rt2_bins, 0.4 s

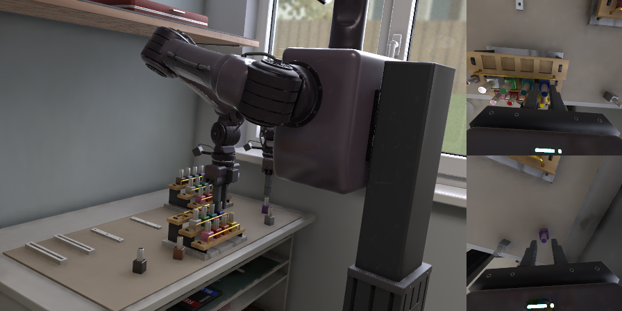R 469 -357 88, 0 0 -100, 52 -86 0, 29. L 407 -43 103, 0 0 -100, 14 -99 0, 22. Base. Camera -401 857 470, 64 -75 -18, -74 -66 9

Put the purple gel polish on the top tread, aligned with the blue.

0 128 128 122 128 128 128 187 127 128 135 128 128 128 190 128 128 128
